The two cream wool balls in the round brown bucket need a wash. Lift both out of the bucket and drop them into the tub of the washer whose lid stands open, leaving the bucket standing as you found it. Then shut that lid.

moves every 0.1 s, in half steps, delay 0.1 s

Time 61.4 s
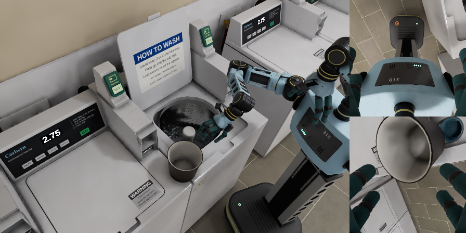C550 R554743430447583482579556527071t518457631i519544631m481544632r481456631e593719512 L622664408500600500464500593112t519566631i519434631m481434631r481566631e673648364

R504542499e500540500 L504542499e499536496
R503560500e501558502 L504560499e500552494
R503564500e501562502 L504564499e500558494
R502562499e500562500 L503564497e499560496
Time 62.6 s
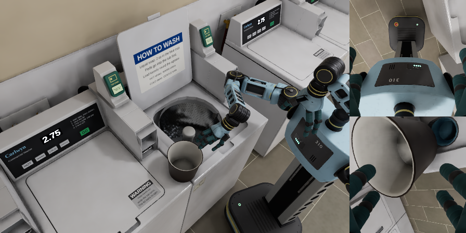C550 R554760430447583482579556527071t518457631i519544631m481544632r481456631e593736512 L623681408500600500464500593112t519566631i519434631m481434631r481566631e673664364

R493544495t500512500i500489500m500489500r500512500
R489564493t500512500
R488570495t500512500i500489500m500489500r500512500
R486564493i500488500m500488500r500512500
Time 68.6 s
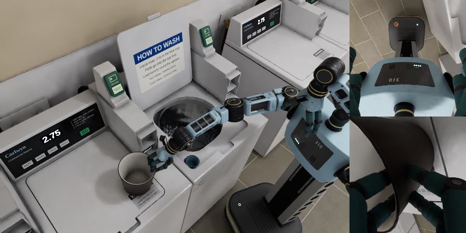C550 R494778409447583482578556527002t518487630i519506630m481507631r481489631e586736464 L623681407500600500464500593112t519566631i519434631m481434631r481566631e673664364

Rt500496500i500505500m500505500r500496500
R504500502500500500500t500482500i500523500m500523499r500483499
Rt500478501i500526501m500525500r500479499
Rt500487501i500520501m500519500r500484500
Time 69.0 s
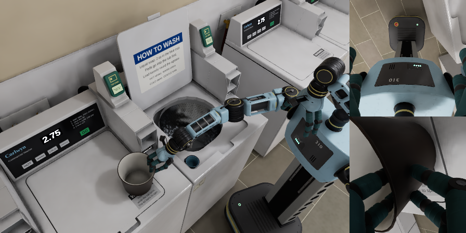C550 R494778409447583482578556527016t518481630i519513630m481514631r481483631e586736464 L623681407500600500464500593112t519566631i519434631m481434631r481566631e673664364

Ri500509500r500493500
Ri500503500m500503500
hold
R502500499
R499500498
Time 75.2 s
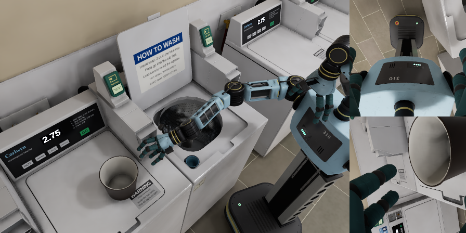C550 R484746406415544470542590514080t518480631i519577624m481578623r481481631e585723477 L623662408500600500464500593112t519566631i519434631m481434631r481566631e673647365

R504436499i500502499m500503499e500438494 L504436499e500438503
R504434499i500502499m500503499e500438494 L504436499e500438503
R503436500i500502499m500503499e500438494 L504436499e500438503
R503436500m500503498e500438494 L504438499e497440500
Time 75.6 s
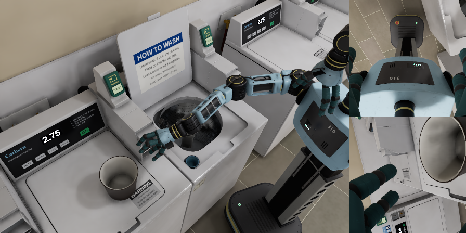C550 R484736406415544471542590514083t518480631i519579623m481581622r481481631e585713477 L623652407500600500465500593112t519566631i519434631m481434631r481566631e673638365

R503438500i500502499m500504498e500438494 L504440499e496440498
R504438499m500504498e500438494 L504442499e493442495
R504438499i500502499e500440494 L504440499e496442498
R504438499m500504498e500440494 L504440499e496442498
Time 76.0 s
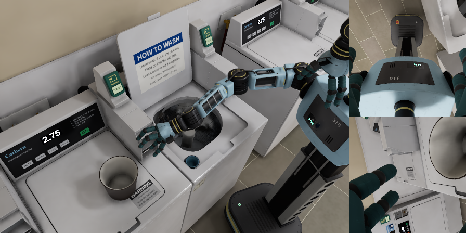C550 R484726406415544471542590514084t518480631i519581622m481586620r481481631e585702477 L623642407500600500464500593112t519566631i519434631m481434631r481566631e673626365

R504438499m500504497e500440494 L504438499e496442501
R504438499i500502500m500505496e500440494 L504438499e497440503
R504440499e500440494 L503442500e490442495
R503448500i500502499e500444494 L503450500e492442488
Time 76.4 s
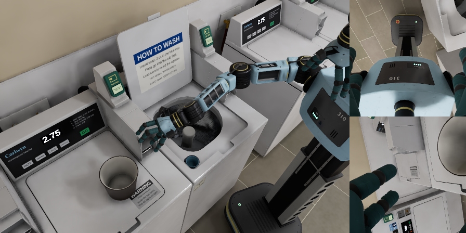C550 R484717406415544470542590514087t518480631i519583621m481591616r481481631e585692477 L623632407500600500464500593112t519566631i519434631m481434631r481566631e673617365

R503460500i500504498e500454494 L503462497e494452487
R503474500i500504497 L503474497e497468490
hold
Ri500504497
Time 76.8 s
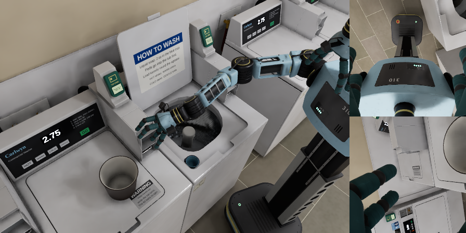C550 R484712406415544471542590514090t518480631i519586619m481592615r481481631e585687477 L622628407500600500464500593112t519566631i519434631m481434631r481566631e673611364

Ri500503498
hold
Ri500502499
Ri500502498
Ri500502498
R507500499
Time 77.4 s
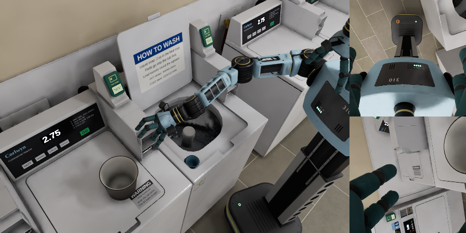C550 R484712406415544470542590514094t518480631i519591616m481592615r481481631e585686477 L622628407500600500464500593112t519566631i519434631m481434631r481566631e673611363

R510512497497496497500
R518528493492488491500
R526544491481480484500e507536520
R535552492472472482500e511550535
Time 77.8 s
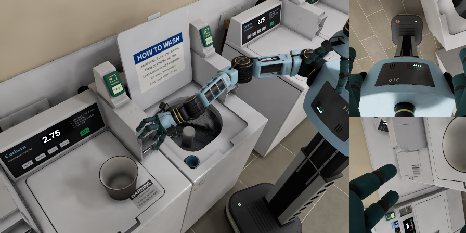C550 R485713406416545469543589514095t518480631i519592615m481592615r481481631e585687478 L622627407500600500464500593112t519566631i519434631m481434631r481566631e673611363

R540552501459466482500e519568550
R535536520450466490500e526572565
R524510550439472502500e536578577
R506478597430488517500e548578591
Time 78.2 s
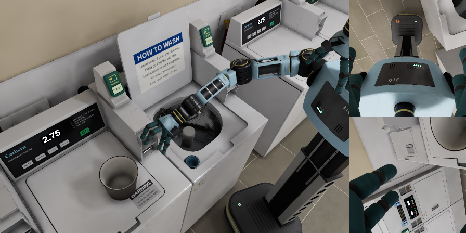C550 R490722405427545448550587506096t518480631i519592615m481592615r481481631e587696485 L622627407500600500464500593112t519566631i519434631m481434631r481566631e673611363

R485448659428508532500e561576603
R468426731431534545500e573570614
R458410807441562555500e583558621
R466406872457588555500e592542624
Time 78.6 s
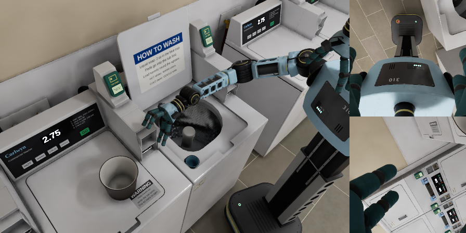C550 R489717423425516435540588475096t518480631i519592615m481592615r481481631e595707499 L622627407500600500464500593112t519566631i519434631m481434631r481566631e673611363

R486406917475608548500e599522623
R517412933493622532500e599502618
R548420920507624515500e594482609
R577428880519620495500e585464598
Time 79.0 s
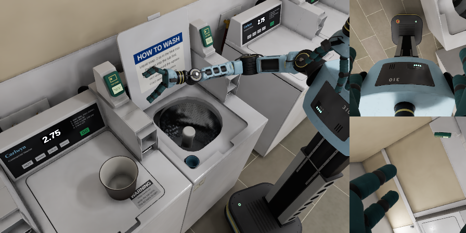C550 R484702482404484477498586449096t518480631i519592615m481592615r481481631e610712519 L622627408500600500464500593112t519566631i519434631m481434631r481566631e673611363

R593436822523606475500e574450584
R599442751526588460500e561440572
R594450682524570448500e546434558
R584460618523550441500e533434545
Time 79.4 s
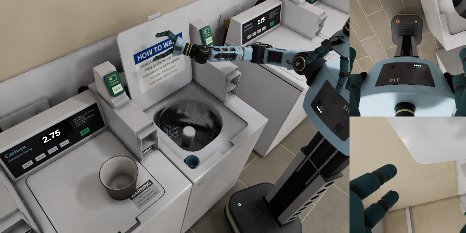C550 R497691540407492535480593469096t518480631i519592615m481592615r481481631e625703536 L623627408500600500464500593112t519566631i519434631m481434631r481566631e673611363

R571470566521532438500e523436536
R559478526518518440500e512440527
R545486501516508447500e507446520
R535490489512502458500e502452514
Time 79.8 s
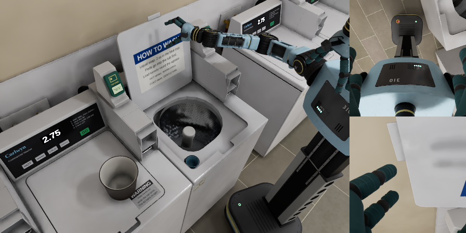C550 R507688552415512551502598480096t518480631i519592615m481592615r481481631e628696540 L622627407500600500464500593112t519566631i519434631m481434631r481566631e673611363

R525494487508500469500e499466508
hold
R509496492502500490500
hold
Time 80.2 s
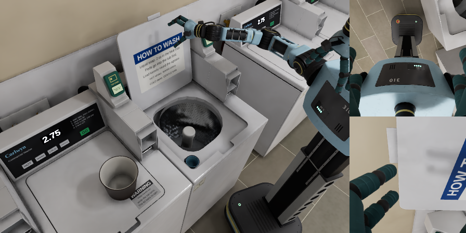C550 R511687551418525552520597485096t518480631i519592615m481592615r481481631e628690542 L622627407500600500464500593112t519566631i519434631m481434631r481566631e673611363

hold
R504498499
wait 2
R503496513497504497500
R503496534495510494500
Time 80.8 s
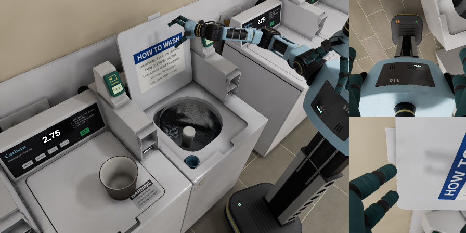C550 R511687551419526552522597486096t518480631i519592615m481592615r481481631e628690542 L622627408500600500464500593112t519566631i519434631m481434631r481566631e673611363

R502496561491520489500
R503496584487526485500
R502496598485530482500
R501496604483532480500
